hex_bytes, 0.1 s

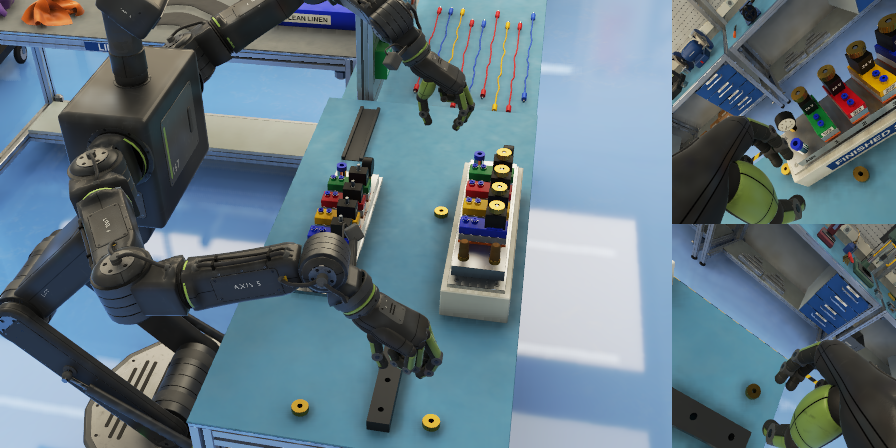R 66 989 921, 1 100 0, 98 -1 -21, 41, tips 15 19 124, 24 74 125, 6 75 125, -10 40 66, -22 39 59. L 177 932 1503, 0 100 2, -98 0 21, 40, tips 15 -19 124, 24 -74 125, 6 -74 125, -10 -41 66, -21 -39 59. Base. Camera 1122, -2 62 79, 100 3 0

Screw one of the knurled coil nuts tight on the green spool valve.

80080080080080080093D8008008008008008008008008008008008008008008007527218797F280580C969800800800800800800800800800800800800800800800800800800
